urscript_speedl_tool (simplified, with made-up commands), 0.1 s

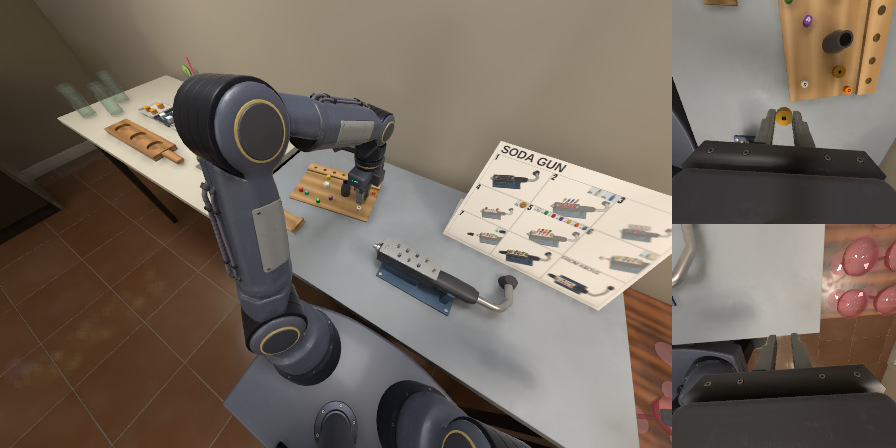R 512 437 -49, 0 100 0, 84 0 -54, 20. L 77 486 445, -1 100 1, 57 0 82, 24. Base. Head 33 54. Camera 619, 0 81 58, 100 0 0

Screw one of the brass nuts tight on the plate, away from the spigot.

right: speedl(in_tool([0.000, 0.000, 0.000, 0.00, 0.00, 0.00]), a=5)
right: rq_move(208)
left: speedl(in_tool([-0.205, -0.088, -0.038, 0.01, -0.04, -0.73]), a=5)
left: rq_move(255)
set_base([0.000, 0.000, 0.00])
set_head([0.00, 0.00])
